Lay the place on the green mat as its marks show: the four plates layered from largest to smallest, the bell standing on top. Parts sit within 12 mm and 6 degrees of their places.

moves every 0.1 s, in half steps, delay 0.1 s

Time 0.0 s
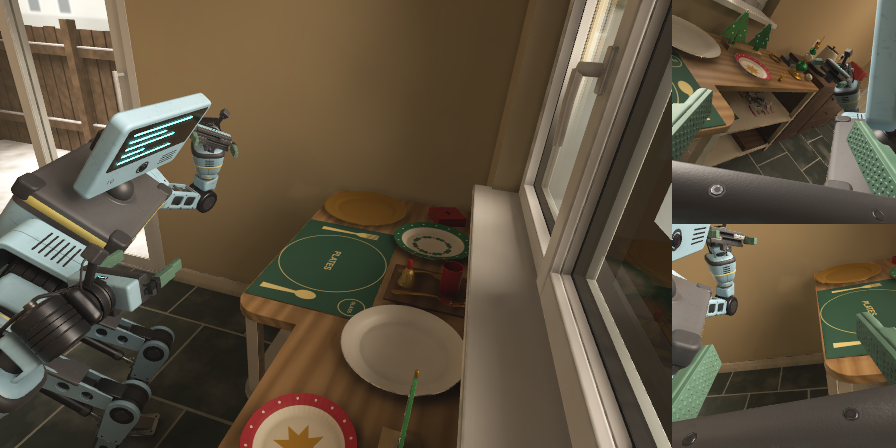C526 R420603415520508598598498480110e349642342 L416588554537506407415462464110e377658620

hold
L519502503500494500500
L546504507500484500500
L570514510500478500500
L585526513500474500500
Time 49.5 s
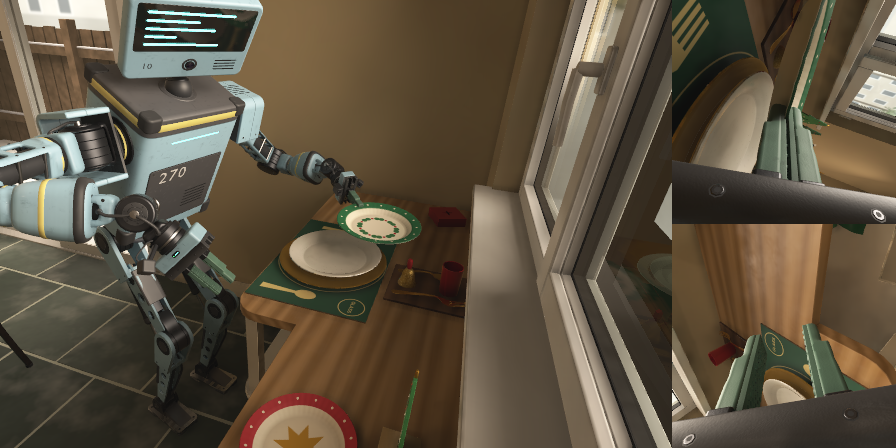C526 R452622423570571499429570499031e339570408 L525637566542530414513405473000e439629657

L432506467500524500500
L431518466500522500500
L428526463500522500500
L442530471500516500500
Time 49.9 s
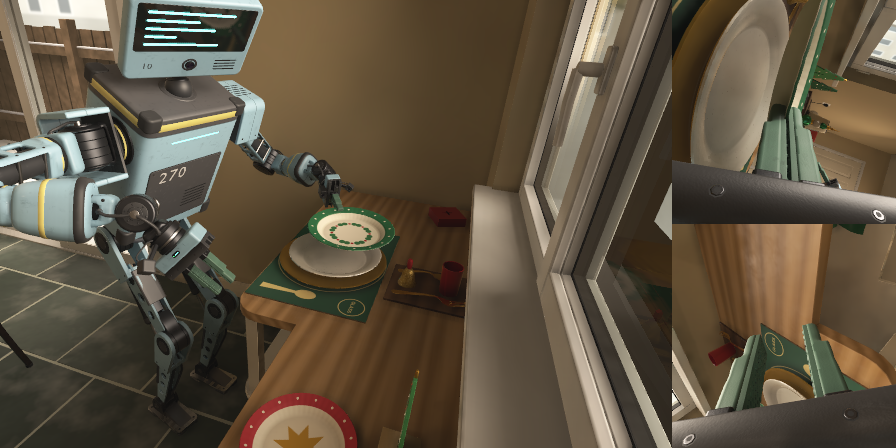C526 R452622423570571499429570499031e339570408 L511639559528530409509405472000e436629658

L462526482499508501500
L483516492
hold
L500500500
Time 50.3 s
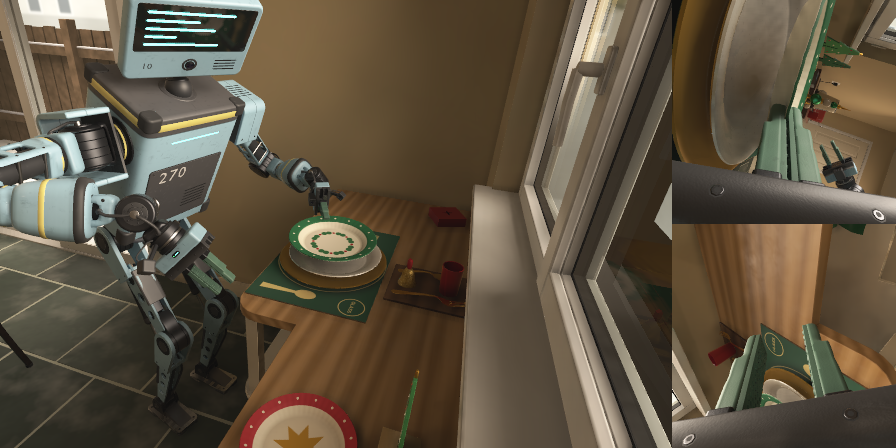C526 R452622423570571499429570499031e339570408 L502644554521530407507404471000e433632656

hold
L501502499
L505518494503500500500e504508490
L509534490507500501500e509510484
L508538491507500501500
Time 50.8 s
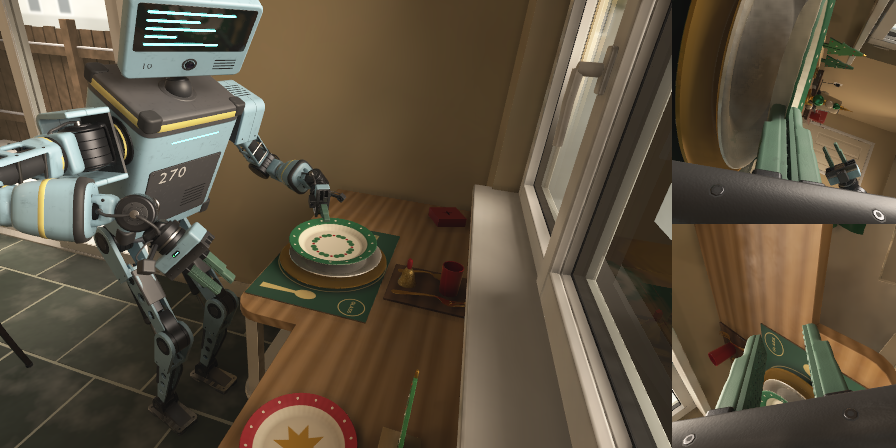C526 R452622423570571499429570499031e339570408 L503647553520531407508405470000e433632656

L504532496
L501520499
hold
hold
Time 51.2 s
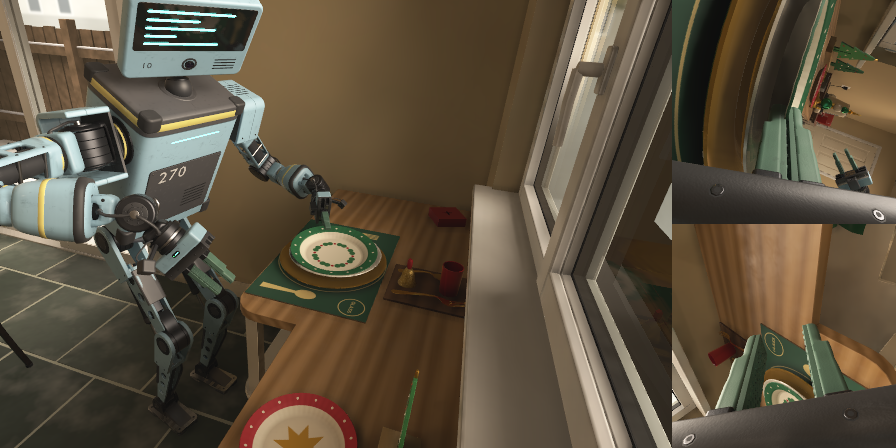C526 R452622423570571499429570499031e339570408 L504652552520533408508406468000e434634653

hold
L500500500501500499516
hold
hold
hold
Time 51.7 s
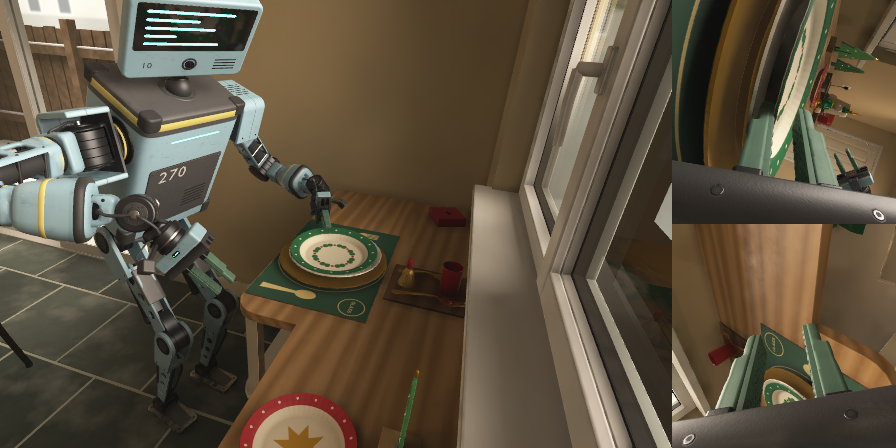C526 R452622423570571499429570499031e339570408 L504653552520533408507406467016e434634653

L499500499504500501500
L500500497513500504500
L500498497520500505504
L501498499527500506500
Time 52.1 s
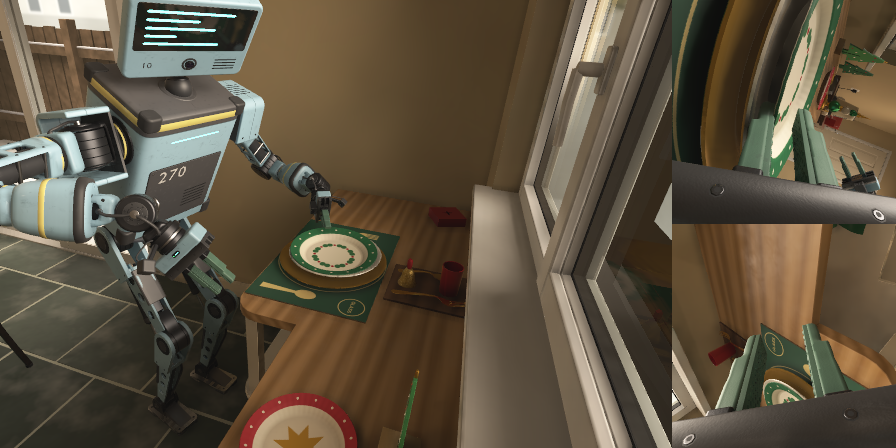C526 R452622423570571499429570499031e339570408 L504652552520540410509408461016e436632654

L499498499533500509503
L500498500536500508500
L501498501534500507500
L501496501530500506500
